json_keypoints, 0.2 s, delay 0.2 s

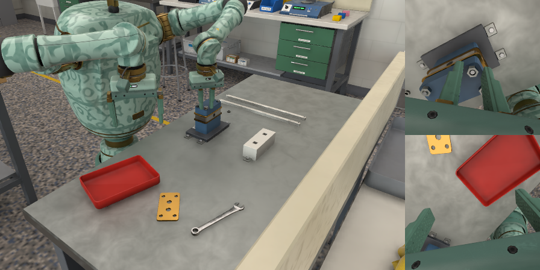R 454 -241 214, 1 0 -100, -67 -75 0, 110. L 429 86 128, 0 0 -100, -61 -79 0, 25. Base. Camera 1075 -732 629, -54 67 -51, 78 63 0
{"right": {"points": [453.4, -240.9, 333.7, 497.6, -192.6, 214.0, 411.0, -289.6, 213.5]}, "left": {"points": [429.1, 86.3, 247.8, 415.2, 68.0, 127.8, 442.9, 103.8, 127.7]}, "base": [0.0, 0.0, 0.000]}

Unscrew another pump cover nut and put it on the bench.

{"right": {"points": [453.4, -240.8, 333.7, 497.5, -192.6, 213.9, 410.9, -289.5, 213.5]}, "left": {"points": [430.5, 86.2, 248.2, 407.4, 87.1, 128.3, 452.6, 84.8, 128.1]}, "base": [0.1, 0.2, 0.000]}
